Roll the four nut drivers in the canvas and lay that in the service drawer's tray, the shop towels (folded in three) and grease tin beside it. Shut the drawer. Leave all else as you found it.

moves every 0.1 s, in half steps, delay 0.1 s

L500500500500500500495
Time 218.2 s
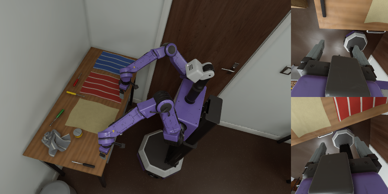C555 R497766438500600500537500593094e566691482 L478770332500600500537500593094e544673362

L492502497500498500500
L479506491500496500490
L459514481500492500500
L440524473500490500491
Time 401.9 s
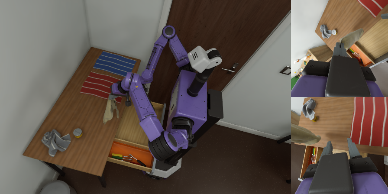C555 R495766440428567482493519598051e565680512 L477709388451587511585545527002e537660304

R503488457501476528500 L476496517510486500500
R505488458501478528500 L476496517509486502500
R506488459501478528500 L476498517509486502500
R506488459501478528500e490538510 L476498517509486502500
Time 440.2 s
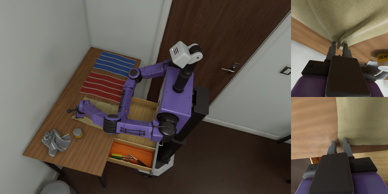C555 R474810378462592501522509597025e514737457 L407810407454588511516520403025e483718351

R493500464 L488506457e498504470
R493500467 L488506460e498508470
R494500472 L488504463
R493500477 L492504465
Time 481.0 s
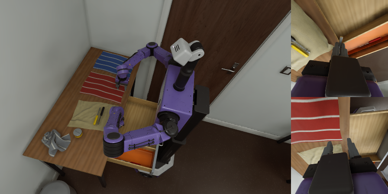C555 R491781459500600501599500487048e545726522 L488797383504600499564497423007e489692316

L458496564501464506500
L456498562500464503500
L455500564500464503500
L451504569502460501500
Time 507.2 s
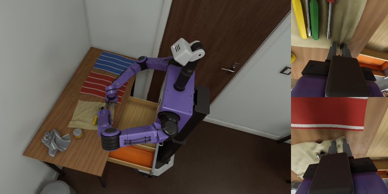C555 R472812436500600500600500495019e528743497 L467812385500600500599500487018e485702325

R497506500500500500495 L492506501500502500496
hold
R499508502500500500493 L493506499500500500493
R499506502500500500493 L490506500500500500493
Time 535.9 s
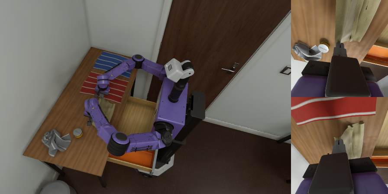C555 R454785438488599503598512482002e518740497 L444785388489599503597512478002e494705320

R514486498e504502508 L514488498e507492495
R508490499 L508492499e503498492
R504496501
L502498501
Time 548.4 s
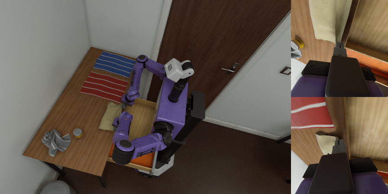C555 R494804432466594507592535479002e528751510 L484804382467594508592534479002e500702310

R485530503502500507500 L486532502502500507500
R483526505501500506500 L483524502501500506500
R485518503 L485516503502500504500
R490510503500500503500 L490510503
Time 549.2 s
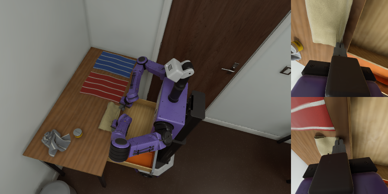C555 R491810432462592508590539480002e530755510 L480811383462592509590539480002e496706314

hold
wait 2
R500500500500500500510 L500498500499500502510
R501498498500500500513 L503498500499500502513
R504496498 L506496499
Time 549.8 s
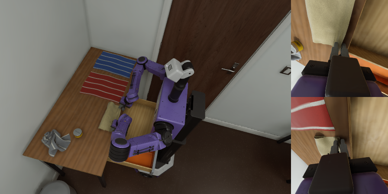C555 R491810432462592508590539480015e529755510 L480810383462592509590539480015e496706314

R507496498500500500504 L507496498500500500504
R508496499 L507494498
R506496499
R504496501 L504496501
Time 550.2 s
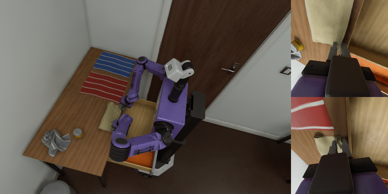C555 R492810432462592508590539480019e529755510 L481810383462592508590539480019e496706314

R503498500500500497500 L504498501
R504496498 L506496499500498497500
R505494497499500494503 L505494497499498494503
R508484496497500490500 L508488496500496490500
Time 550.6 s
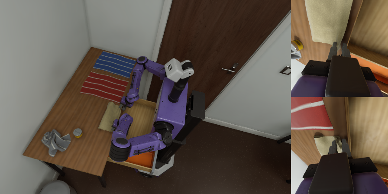C555 R492809432463593508590538480021e529755510 L482809383462592508590538480020e496705314

R509476495497500485503 L509480495500492487503
R511472493496500482500 L511474493500488487500
R510474490496500482504 L511472493501486486504
R507480488495500483500 L506472492503484487500
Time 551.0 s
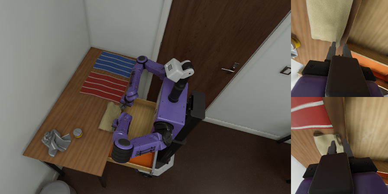C555 R494805431472596506593529479029e528753509 L484805382469595506594532485029e499703312

R503486487497500485504 L501474493503480487506
R497492485497500488500 L493476492503476487500e514496483
R492496484497500488504 L489478491504474488505
R489496481497500488500 L483478489504470488500
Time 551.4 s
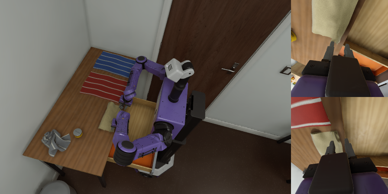C555 R494803428480598504596520479037e527752508 L483801380476597505597524498040e502700309

R488496480497500488503 L480478490504468488506
R486496479497500490500 L477480490504464488500
R486498479497500490500 L477482490505464491506
R489500481499500492500 L479486488505464491500
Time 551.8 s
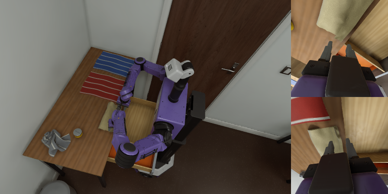C555 R492802425488599503597513478040e524753504 L480797378483598504597516519052e504700306

R490500484498500493503 L480488490505466491504e504500495
R491500485498500493500 L482490491503468490500e500502497
R490502487498500493500 L482490494502468491505e499500502
R493504487498500493500 L482492494502468491500
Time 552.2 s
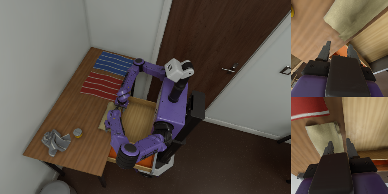C555 R490802422493600501597507478043e522753501 L476795376488599503591510540061e505699305

R493504487499500494500 L482494494501468493505
R493506487499500494500 L483494492501468493500
R491506488498500496503 L485494493499466492504
R493510489498500496500 L483494492500466490500
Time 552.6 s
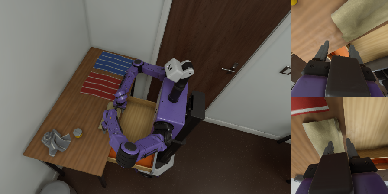C555 R489803419497600501598503478044e520753498 L473793375492600501582505558070e505698306

R495510491498500496500 L482496494499466492504
R495510491 L484496495501468493500
R495510491500500497500 L485498496499472494500e494500508
L490498497499478494500
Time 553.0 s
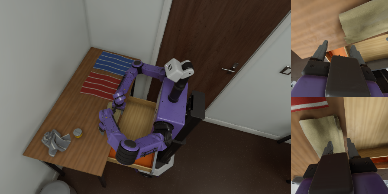C555 R487805418499600500598501478046e519754496 L470793374498600500568501574074e505697309

R497506498 L494500498500486497500
hold
L500500500500498500500
hold
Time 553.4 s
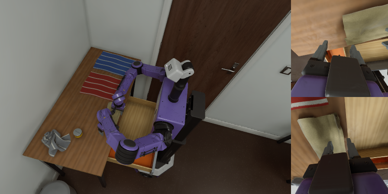C555 R487806417500600500598500478046e519755495 L469793374499600500561500579074e504697309

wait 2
R500502500
R497504500e501508498
R496508502e502514497
R494510501e501508498
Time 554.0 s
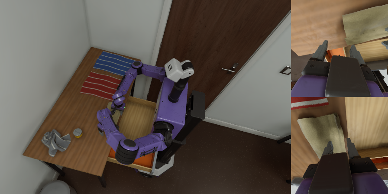C555 R487806417500600500598500478046e519755495 L469793374499600500561500579074e504697309

R497510500498500499500e501506498
R497510500e501506498
R500512500
R500512500
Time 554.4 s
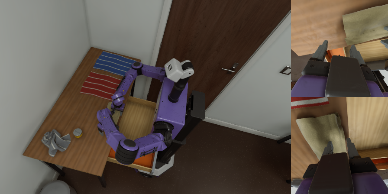C555 R486808417500600500598500478046e519757494 L469793374499600500561500579074e504697309

R500512500
R500512500
R500512500
R500510500
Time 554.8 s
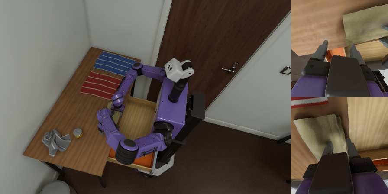C555 R486810417500600499598500478046e520758494 L469793374499600500561500579074e504697309

hold
hold
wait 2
R503500500
R506500499
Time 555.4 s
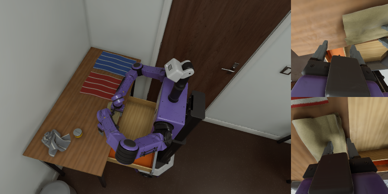C555 R486811417500600499598500478046e520759494 L469793374499600500561500579074e504697309

R511498499502500501500
R514496498
R517492498
R518488496
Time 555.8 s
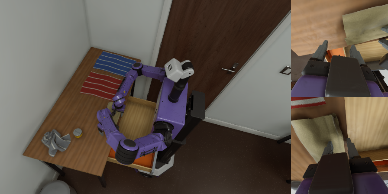C555 R488811417500600500598500478046e520759494 L469793374500600500561500579074e504697309

R519484495
R519484495
R521484496
R521484496
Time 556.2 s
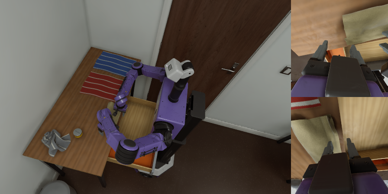C555 R491808416500600500598500478046e520758495 L469793374500600500561500579074e504697309

R521486496
R522490494
R525494494
R525496494
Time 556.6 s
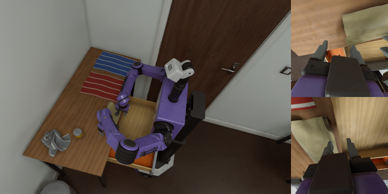C555 R495806415499600500598501478046e520757495 L469793374500600500561500579074e504697309

R525500494
R525506494
R524510496
R524512496
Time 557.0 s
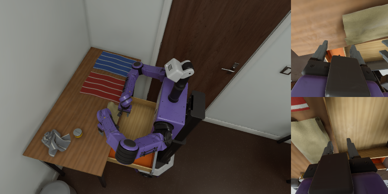C555 R500807414500600500598500478046e520757495 L469793374500600500561500579074e504697309

R521514496
R519516495
R521516496
R522514494
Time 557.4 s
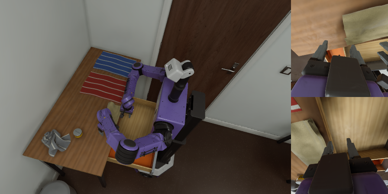C555 R503809413500600500598500478046e520759495 L469793374500600500561500579074e504697309

R522510494
R522504494e502512497
R518496496
R514490498
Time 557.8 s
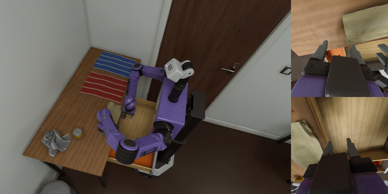C555 R508811412500600500598500478046e521761495 L469793374500600500561500579074e504697309

R510482497
R508480499
R506482499
R502488501
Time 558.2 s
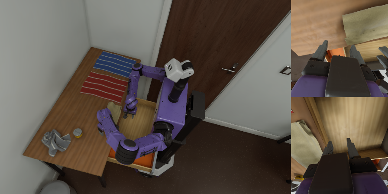C555 R509808412500600500598500478046e521760495 L469793374499600500561500579074e504697309

R500492500
hold
hold
hold
R492498501
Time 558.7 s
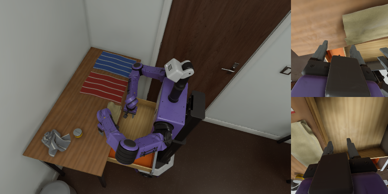C555 R509806412500600500598500478046e520759495 L469793374500600500561500579074e504697309

R483496502
R469494504
R459492504
R452492503
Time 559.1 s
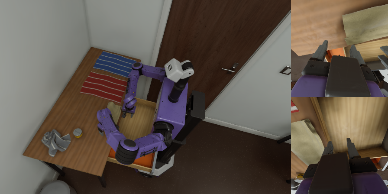C555 R506806412500600500598500478046e520759495 L469793374499600500561500579074e504697309

R452494503
R449496503
R449498503
R445502502
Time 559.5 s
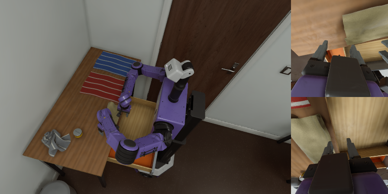C555 R497805413500600500598500478046e519756494 L469793374499600500561500579074e504697309

R445506502500500500500e494502485
R452510503
R462512503
R476516502
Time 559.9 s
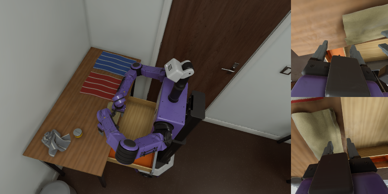C555 R487806413501600500598500478046e518756492 L469793374499600500561500579074e504697309

R486520502
R494518501
R499514502
R500508500
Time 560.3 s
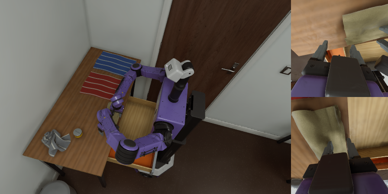C555 R485809414500600500598500478046e518757491 L469793374499600500561500579074e504697309

hold
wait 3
R502500501
R502502501
R500506500
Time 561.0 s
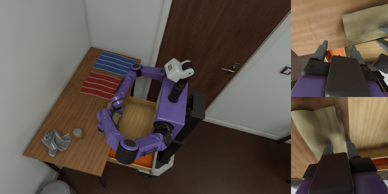C555 R485810414500600500598500478046e518758491 L469793374500600500561500579074e504697309

R500508500
R500508500
R503508500
R503508500
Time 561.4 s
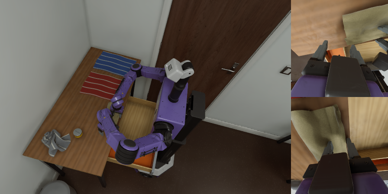C555 R485811414500600500598500478046e518758491 L469793374500600500561500579074e504697309

hold
R500504500
hold
hold
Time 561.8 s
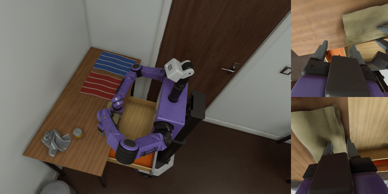C555 R485812414500600500598500478046e518759491 L469793374499600500561500579074e504697309

hold
hold
R503500500
R507500498
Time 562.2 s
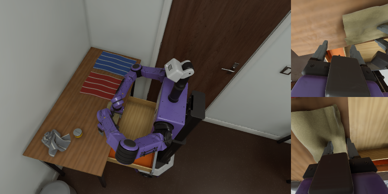C555 R485812414500600500598500478046e518759491 L469793374499600500561500579074e504697309

R511500499
R515500497
R515498497
R515498497
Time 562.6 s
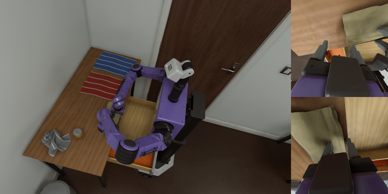C555 R487812413500600500598500478046e518759491 L469793374500600500561500579074e504697309

R514496498
R515496497
R512494497
R508494496
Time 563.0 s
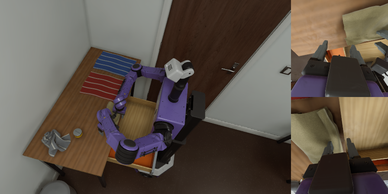C555 R490812413500600500598500478046e519759491 L469793374500600500561500579074e504697309

R504494498
hold
hold
hold
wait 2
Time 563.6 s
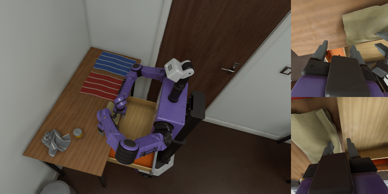C555 R491811412500600500598500478046e518759491 L469793374499600500561500579074e504697309

hold
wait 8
R503500500
R504498501
R508494499
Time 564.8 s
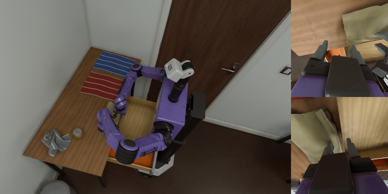C555 R491811412500600500598500478046e518759491 L469793374500600500561500579074e504697309

R511492499
R515490497
R518488496
R519488495
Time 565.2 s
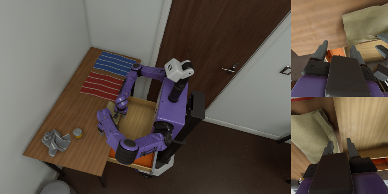C555 R493809412500600500598500478046e518758492 L469793374500600500561500579074e504697309

R519488495
R521492496
R522494494
R524498496
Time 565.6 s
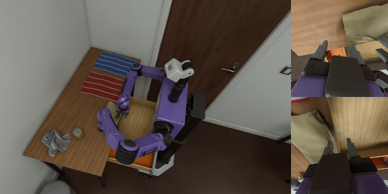C555 R497808411500600500598500478046e518758492 L469793374500600500561500579074e504697309

R524500496
R522504494
R522508494e506518499
R522510494e506518499
